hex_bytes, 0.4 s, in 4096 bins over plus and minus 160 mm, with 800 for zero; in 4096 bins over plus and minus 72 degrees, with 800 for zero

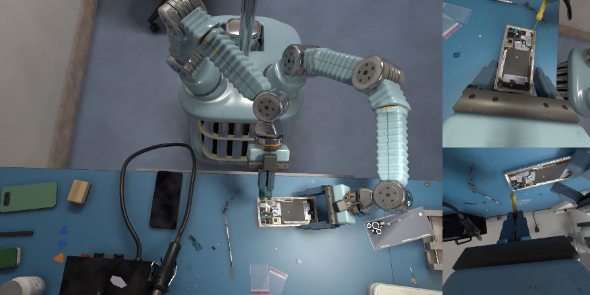R 122 829 175, -1 60 -80, 100 0 -2, 8. L 238 907 146, -74 67 -2, -3 0 100, 77. Camera 930, 1 94 34, 100 -1 0

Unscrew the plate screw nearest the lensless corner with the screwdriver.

80681C8009E07F7969FF87FA8007FB800800800485
